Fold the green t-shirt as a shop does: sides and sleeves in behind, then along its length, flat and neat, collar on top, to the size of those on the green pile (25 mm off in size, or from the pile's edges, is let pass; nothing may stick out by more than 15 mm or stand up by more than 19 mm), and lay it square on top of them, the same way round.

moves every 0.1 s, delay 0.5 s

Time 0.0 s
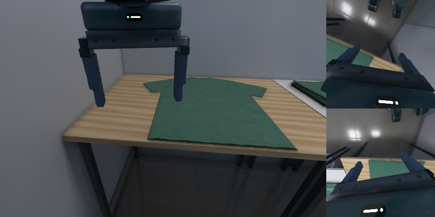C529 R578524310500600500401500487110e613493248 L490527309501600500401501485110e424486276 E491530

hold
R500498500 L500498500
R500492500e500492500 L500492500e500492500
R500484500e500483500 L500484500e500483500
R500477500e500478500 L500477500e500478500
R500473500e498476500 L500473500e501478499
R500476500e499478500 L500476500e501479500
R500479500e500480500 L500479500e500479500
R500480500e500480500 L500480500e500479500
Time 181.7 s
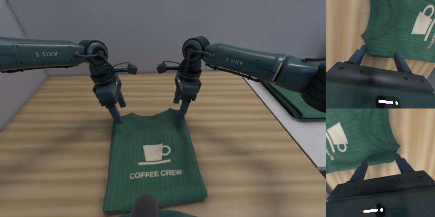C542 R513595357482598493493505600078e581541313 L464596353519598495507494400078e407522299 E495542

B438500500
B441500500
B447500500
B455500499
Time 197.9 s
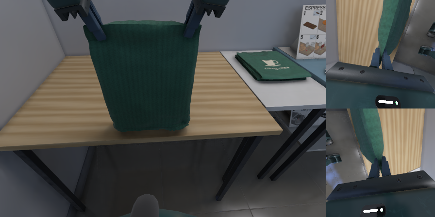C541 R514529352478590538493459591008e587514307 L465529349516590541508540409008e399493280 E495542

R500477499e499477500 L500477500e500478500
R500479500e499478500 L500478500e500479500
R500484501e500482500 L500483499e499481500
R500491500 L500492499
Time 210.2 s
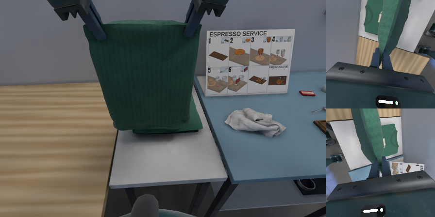C541 R514528352478590537493460591008e587513307 L465528349516590541508540409008e399493280 E495542

B512471498
B511475498
B508480499
B505488500
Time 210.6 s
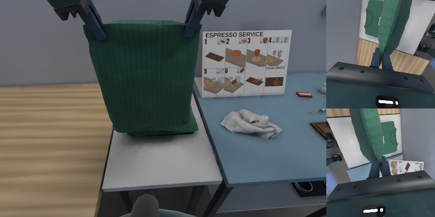C541 R514528352478590537493460591008e587513306 L465528349516590541508540409008e399493279 E495542

hold
hold
hold
hold
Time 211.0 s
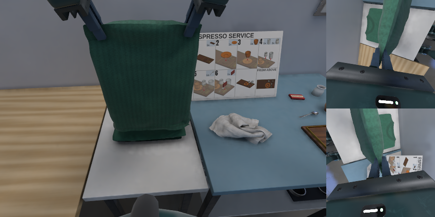C542 R514528352478590537493460591008e586513306 L464528349515590541507540409008e398493279 E495542

hold
hold
hold
hold
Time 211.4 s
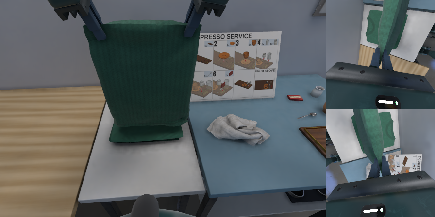C541 R514528352478590537493460591008e588513307 L465528349516590541508540409008e400493280 E495542

hold
hold
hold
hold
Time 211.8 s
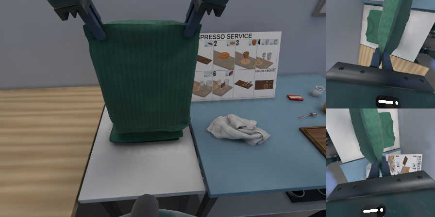C541 R514528352478590537493460591008e587513307 L465528349516590541508540409008e399493280 E495542

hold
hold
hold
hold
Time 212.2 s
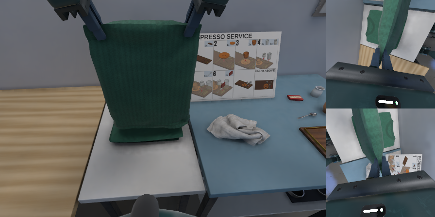C541 R514528352478590537493460591008e587513307 L465528349516590541508540409008e399493280 E495542

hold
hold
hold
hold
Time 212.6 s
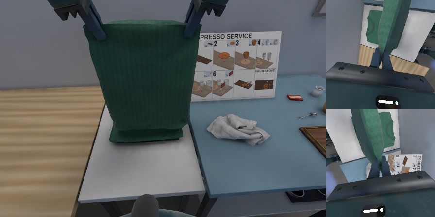C541 R514528352478590537493460591008e587513307 L465528349516590541508540409008e399493280 E495542

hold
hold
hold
R498500505501500500500 L498500505501500500500
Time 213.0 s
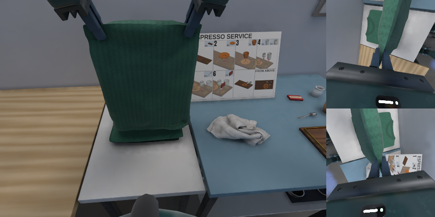C541 R514528352478590537493460591008e587513307 L465528349516590541508540409008e399493280 E495542

R497500510502500500500 L496500510502500500500
R496500512503500500500 L496500512502500500500
R496500514503500500500 L496500513503500500500
R496500519505500501500 L496500518505500500500
R495500524506500501500 L495500524506500501500
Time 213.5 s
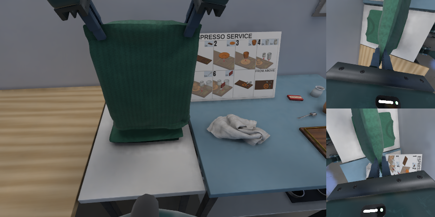C541 R514528353478590538493460591008e587513307 L464528350516590541508540409008e399493280 E495542

R495500527507500500500 L495500527507500501500
R495500527507500501500 L495500527507500501500
R495500526508500501500 L495500526507500500500
R496500527508500501500 L496500527507500500500
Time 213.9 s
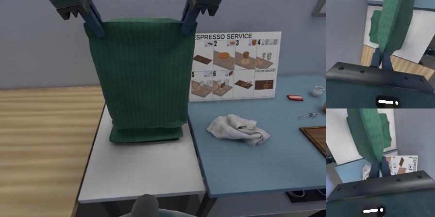C541 R512528359478588542493456589008e585513308 L463528355516588545507544411008e399494281 E495542

R496500527507500501500 L495499527507500500500
R495500527507500500500 L495499527508500501500e506502506
R495499526507500500500 L495500527508500501500
R495499526507500501500 L495499526507500501500
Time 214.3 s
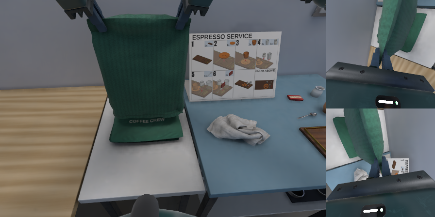C541 R510529372477583551493446584008e581515310 L460529368515583554507554416008e402497285 E495542

R495500527508500501500 L495500527507500500500
R495501527508500501500 L496500527508500500500
R496500526508500501500 L496500527508500501500
R497500526508500501500 L497501527508500501500
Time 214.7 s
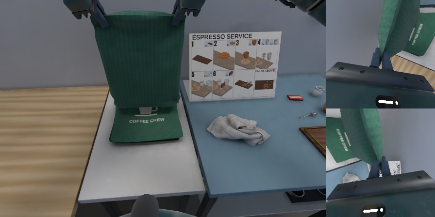C542 R508529382476578559493439579008e578516311 L459529379514577562506562422008e404498287 E495542

R497502526507500500500 L497502527508500500500
R497502527507500500500 L496501527508500500500
R496501527508500501500 L497501526507500501500
R496501526508500501500 L497501526508499501500
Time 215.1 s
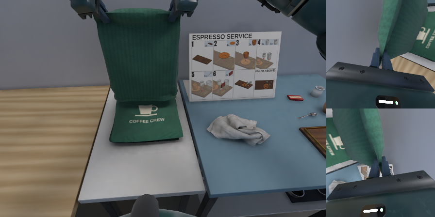C542 R506529394475570567494430572008e573518313 L457529391513570570506570428008e407501291 E495542

R497502526508500501500 L497501527508500500500
R496502526508499501500 L496501527508500500500
R496501527508500500500 L497501527508500501500
R497501526508500500500 L498501526508500501500
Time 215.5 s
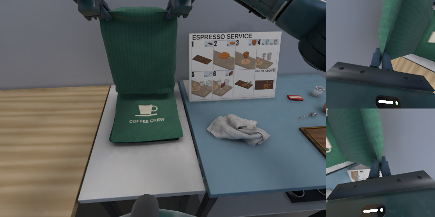C542 R505529406475563574495423564008e568520315 L455530403513562577505577437008e411505295 E495542

R497501520506500501500 L498501521506500500500
R499501514504500501500 L498501515504500500500
R499500511504500500500 L499500512504500500500
R498500511504500500500 L499500512504500501500
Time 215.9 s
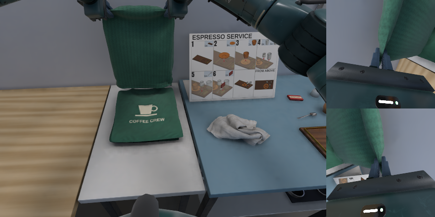C542 R503530418474554580495416555008e561522316 L454530415512554584505584446008e416510300 E495542

R498501512503500501500 L499500512503500501500
R499502511503500501500 L499501511503500500500
R500501507502500500500 L499501507
hold
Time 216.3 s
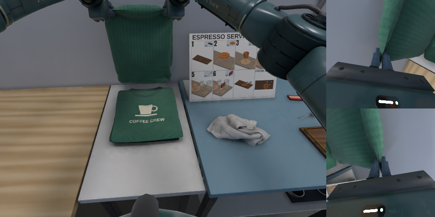C541 R502531427474547584496412547008e551524317 L453531424512547588504588453008e424516304 E495542

hold
hold
hold
hold
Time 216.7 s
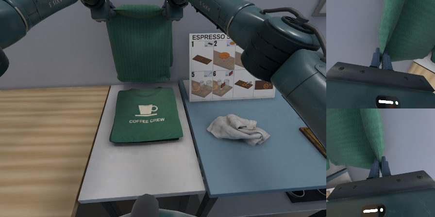C542 R502532431473543586496410544008e544525316 L452532428512543589504590456008e430520306 E495542

hold
L500499499
hold
hold
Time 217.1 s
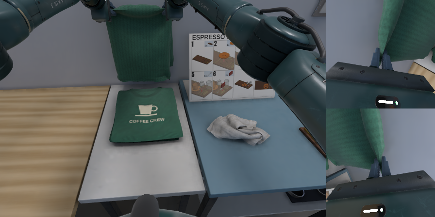C541 R502532431474543586496410544008e544525316 L453532428512543589504590456008e430520306 E495542

hold
hold
hold
hold
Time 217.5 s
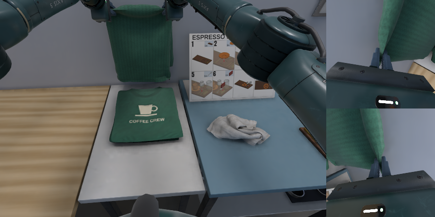C542 R502532431474543586496410544008e544525316 L452532428512543589504590456008e430520306 E495542

hold
R499502502503500500500 L499502502503500500500
R498504503505500500500 L498504504505500501500
R497506504505500501500 L497506506505500501500
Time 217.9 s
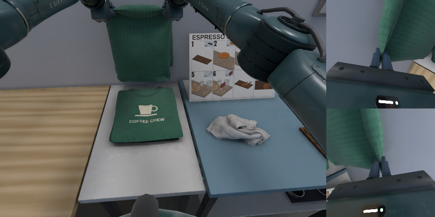C542 R502532431474543586496410544008e544525316 L452532428512543589504590456008e430520306 E495542

R498505504504500501500 L497506505505500500500
R498509503503500500500 L499509503
R499512501 L499512501
R500513500 L500513500
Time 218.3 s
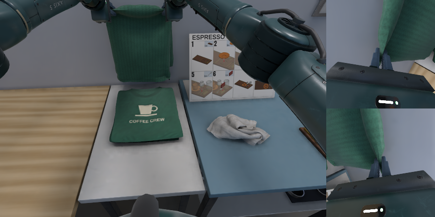C541 R502532432474541587496409542008e544525316 L452532428512541590503591458008e429520306 E495542

R501513500 L500513499
R500514500 L501513499
R500512499 L500513499
R500508494499500500500 L500510494499500500500
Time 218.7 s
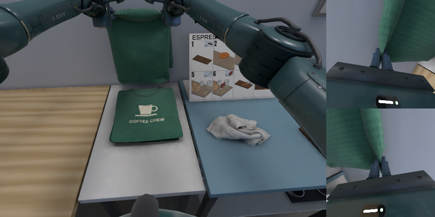C541 R501536433474537589497407537008e546528317 L451536430512536592503593463008e428522306 E495542

R501505488 L500505488e485488495
R502503485499500500500 L501502485499500500500e484484492
R502504485498500500500 L501503484498500500500
R502504485498500500500 L501504485498500500500
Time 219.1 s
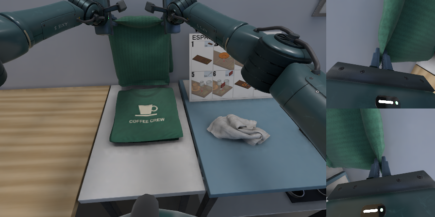C542 R501542433474537589497407537008e549532318 L452542430512536592503593463008e425524306 E495542

R501504485498500500500 L501504485498500500500
R502503486 L502503485498500500500
R502503486498500500500 L501503485498500500500
R501504486 L501504486
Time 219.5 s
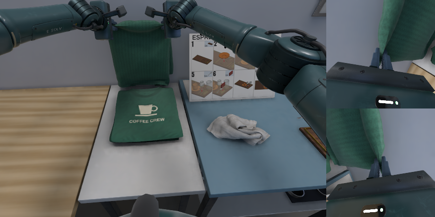C541 R501544427474539588497408539008e558532318 L452544424512538592503592461008e419519304 E495542

R501504486498500500500 L501504486498500500500
R501507485 L502506485498500499500
R502509484498500500500 L502509484498500499500
R502511485498500500500 L501511484498500500500
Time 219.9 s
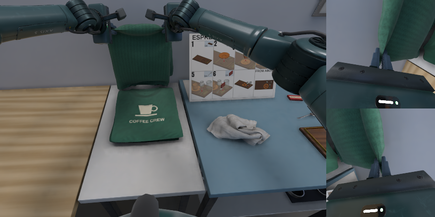C541 R502546422474541587497409541008e564533317 L453546418512541591503591459008e414516301 E495542

R501511485498500500500 L501511485498500500500
R501511485498500500500 L501511485498500500500
R501511485497500500500 L502511484497500500500
R502511485 L501511484
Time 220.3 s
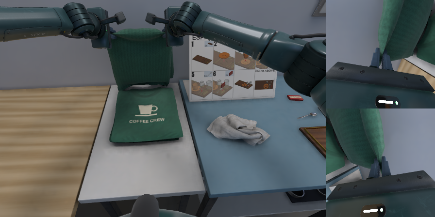C541 R502549415474543586496410544008e569533317 L453549412512543589504590456008e409515299 E495542

R501510485498500499500 L502510485498500500500
R501506491 L501507491
R500502497
hold
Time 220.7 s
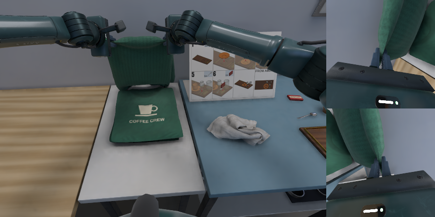C542 R503554408474546585496412547008e575535315 L453554405512546588504588453008e405515296 E495542

hold
hold
hold
hold
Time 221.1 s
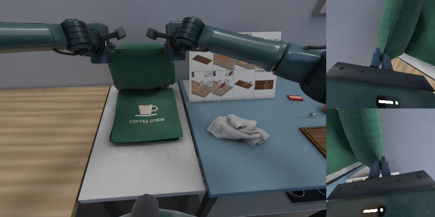C541 R503557403474549583496413549008e578537314 L454557400512548587504587451008e401516295 E495542

hold
hold
hold
hold
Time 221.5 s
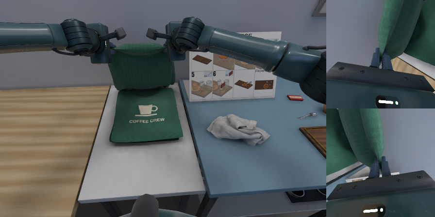C541 R503557403474549583496413549008e578537314 L454557400512549587504587451008e401516295 E495542

hold
R501507492499500500500 L501507491499500500500e497498497
R502515484498500501500 L501515483498500499500
R503518480498500501500 L501517480498500499500
R502518480498500500500 L502517481498500500500
R502517481498500500500 L502518481498500500500
R502518481498500500500 L502518481498500500500
R502518481498500500500 L502518480498500500500
R501518481498499500500 L502518480498500499500
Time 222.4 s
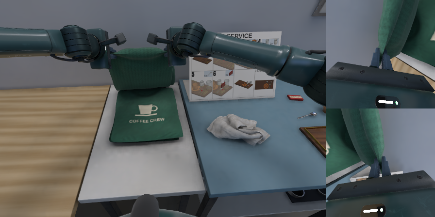C541 R504561399474550583496414551008e580538314 L454561396512550586504586449008e400516294 E495542

R502517481498499500500e508504496 L502517481498500499500e495503497
R502517482498500500500 L502517481497500500500e495503497
R502517483497500500500 L501517482497500500500e496505498
R502517484497500499500 L501517484497500500500e497507499
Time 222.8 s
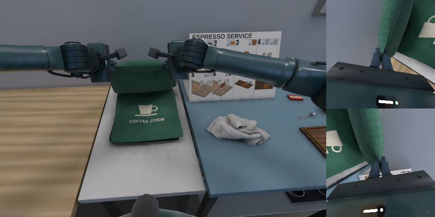C542 R504569390474552581496416553008e585542312 L455569387512552584504585447008e396519292 E495542

R501516485497500499500 L501516485497500500500e497507499
R501517485497500500500 L502516485497500499500e497507499
R502516485497500500500 L502517485497500500500e497507499
R502516485497500500500 L501517485497500500500e497508499
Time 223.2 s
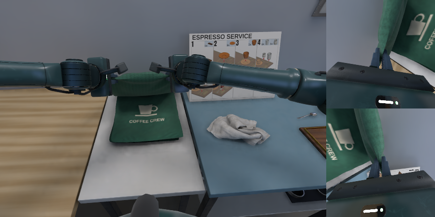C541 R505577382473555579496417556008e588545310 L456577379512555582505583444008e393521290 E495542

R501517485497500500500 L501516485497500499500e498506499
R501517484497500499500 L501516485497500500500
R502516485497500499500 L502517484497500500500
R502516486497500500500 L502516485497500500500
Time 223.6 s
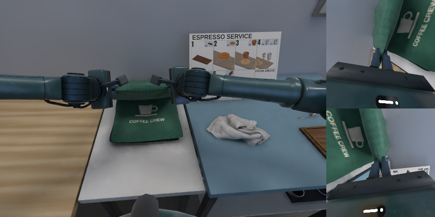C541 R506584375474558577495420560008e590548309 L456584372513559580505580441008e391524290 E495542

R501516487497500500500 L501516487497500499500
R501517488497500500500 L501516488497500499500
R501516489497500500500 L501516489497500500500
R501516489497500500500 L501516490496500500500
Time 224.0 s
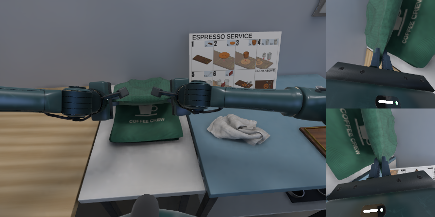C541 R506591368474562574495423563008e592551308 L457591365512562578505578437008e390527289 E495542

R501516489497500499500 L501516490496500500500
R501516490497500499500 L501516489497500500500e502505502
R500513492498500500500 L501513491498500499500
R500509494 L501509494
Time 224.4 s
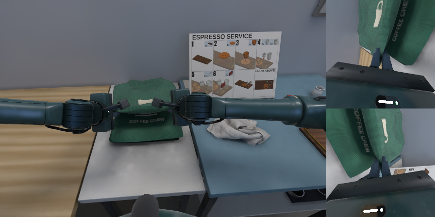C541 R507599363474565571495425566008e593554306 L457599360513565575506575434008e389531289 E495542

R500508495499500500500 L500508495499500500500
R501507496498500500500 L500507496
R501507496 L500507495499500500500
R500507496 L500507495
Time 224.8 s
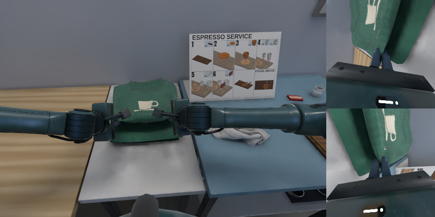C542 R507606359475568569494428569008e593557305 L458606355513568572506572431008e389534289 E495542

R500504497 L500504497499500500500
hold
R500500499
hold
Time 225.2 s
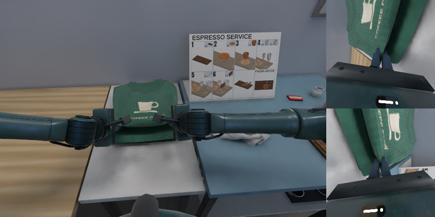C541 R507610356475569567494429571008e593560304 L458610353513569571506571430008e389537289 E495542

hold
R500500500 L500500500
hold
hold
hold
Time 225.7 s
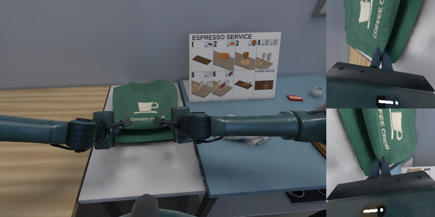C541 R507611356475569568494429570008e593560304 L458611352513570571506571429008e389538289 E495542

hold
hold
hold
hold
L500500500
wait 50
R500501499 L500501499
R500502498 L500502498
R500503497 L500503497
R501503496 L500504497
R501503496500500499500 L500504497
R500504497 L500503497
R500503498 L500502497
hold
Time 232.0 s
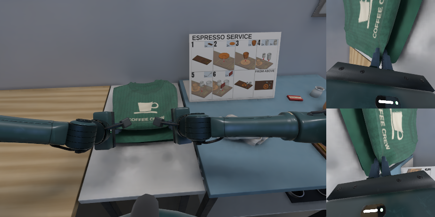C541 R507611355475569568495429570008e593561304 L458611352513569571506571430008e389538289 E495542

hold
hold
hold
hold
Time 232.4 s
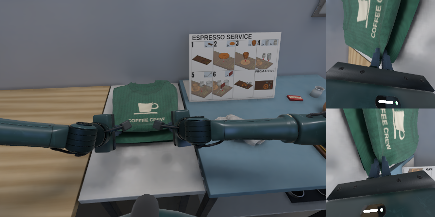C541 R507613354475569568494429570008e593561304 L458613351513569571506571429008e388539289 E495542

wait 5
R500500500499500500509 L500500500500500500509
R500500500500500500510 L500500500500500500510
R500499500500500500504 L500500500500501500505
R500499500500500500506 L500499501500501500506
R499498502 L500497502
R499497503500500500519 L500496504500500500520
R499495504 L500496504
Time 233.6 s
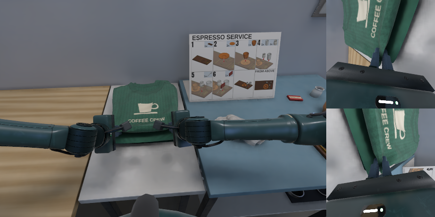C541 R508613354475570567494430571015e593562303 L458613350513569571506571430014e388540289 E495542

R500495504500500500512 L500496504500500500530
R500496504 L499495504
R500496503 L499496503
L500498501
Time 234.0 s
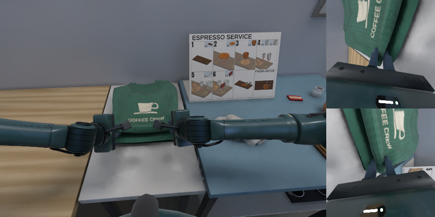C541 R507612354475569568494429570028e593561304 L458612351514569571505571429015e388539289 E495542

R500499498 L500499498
R501500496 L501499496
R501500495 L500499496
R501500493499500500500e501502499 L501500493e500497500
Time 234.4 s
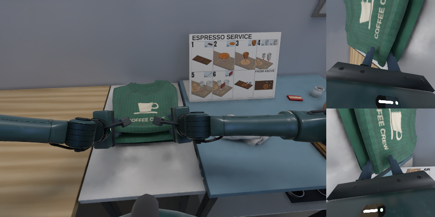C541 R507611356475569567494429571044e593560304 L458610353514569571505571430039e388538289 E495542

R501500490498500500500e502498500 L501500489499500500500
R501500488498500500500e502497500 L502499488498500500500
R501499487498500500500e502496500 L501500488498500500500
R501500487e502499499 L501501487498500500500
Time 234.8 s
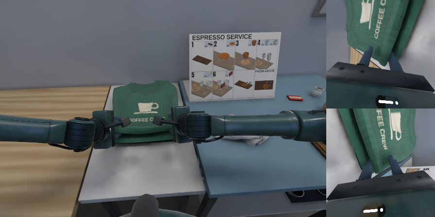C541 R507610355475569568494429570044e593560304 L458610352514569571505571430045e388537289 E495542

R501500488498500500500 L501500487498500500500
R502500488 L501500488498499500500
R502500488498500499500 L501500488498500500500
R501500487498500499500 L501500488498500500500
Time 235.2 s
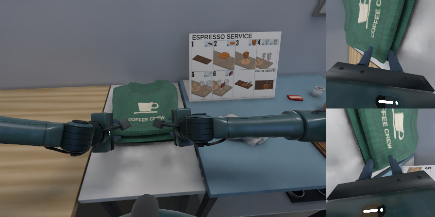C541 R508609350475571566494431572044e594559304 L459609347514571569505569428045e388536288 E495542

R500499488498501500500 L501499488498500500500
R500497490 L501496489
R501494492499500500500 L501493491499500500500
R501491492 L501492492498500499500
